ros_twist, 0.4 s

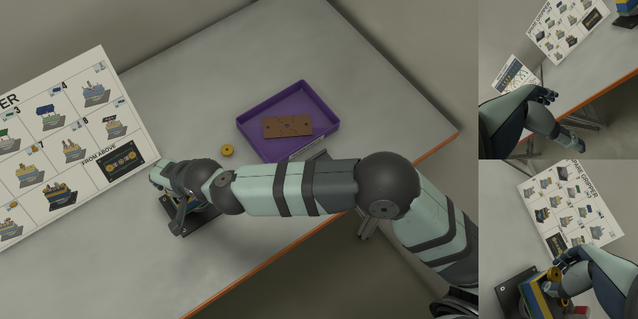R 628 -20 132, 4 -2 -100, 100 7 3, 34, tips 13 16 104, 18 63 106, 3 63 105, -11 62 102. L 438 353 172, 0 0 -100, -100 0 0, 81, tips 13 10 103, 18 -89 104, 3 -89 105, -11 -90 102. Base. Camera 242 156 1039, 32 -31 -89, -76 -65 -5

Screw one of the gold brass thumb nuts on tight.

right_twist: {linear: {x: -0.043, y: 0.049, z: 0.002}, angular: {x: 0.05, y: 0.07, z: 0.00}}
right_gripper: {position: 0.039}
right_thumb: {thumb_x: 0.000, thumb_y: -0.006, thumb_z: 0.000}
right_index: {index_x: 0.000, index_y: 0.003, index_z: 0.000}
right_middle: {middle_x: 0.000, middle_y: 0.004, middle_z: 0.000}
right_ring: {ring_x: 0.000, ring_y: 0.004, ring_z: 0.000}
left_twist: {linear: {x: 0.000, y: 0.001, z: -0.001}, angular: {x: 0.00, y: 0.00, z: 0.00}}
left_gripper: {position: 0.081}
left_thumb: {thumb_x: 0.000, thumb_y: 0.000, thumb_z: 0.000}
left_index: {index_x: 0.000, index_y: 0.000, index_z: 0.000}
left_middle: {middle_x: 0.000, middle_y: 0.000, middle_z: 0.000}
left_ring: {ring_x: 0.000, ring_y: 0.000, ring_z: 0.000}
cmd_vel: {linear: {x: 0.000, y: 0.000}, angular: {z: 0.000}}
